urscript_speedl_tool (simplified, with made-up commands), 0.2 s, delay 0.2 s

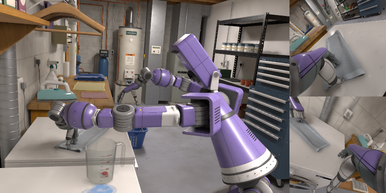R -80 385 1515, 0 100 0, -100 0 3, 96, tips 15 -12 123, 21 103 125, 3 107 125, -13 107 122. L -324 510 1116, -1 100 1, -14 1 -99, 40, tips 14 -19 124, 21 -74 125, 4 -74 125, -13 -75 122. Camera 529, 2 21 98, 100 -7 0

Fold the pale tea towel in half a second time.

right: speedl(in_tool([0.000, 0.000, 0.000, 0.00, 0.00, 0.00]), a=5)
right: rq_move(0)
right: set_thumb([0.000, 0.000, 0.000])
right: set_index([0.000, 0.000, 0.000])
right: set_middle([0.000, 0.000, 0.000])
right: set_ring([0.000, 0.000, 0.000])
left: speedl(in_tool([0.000, 0.000, 0.000, 0.00, 0.00, 0.00]), a=5)
left: rq_move(178)
left: set_thumb([0.000, -0.005, 0.000])
left: set_index([0.000, 0.021, 0.000])
left: set_middle([0.000, 0.006, 0.000])
left: set_ring([0.000, 0.012, 0.000])
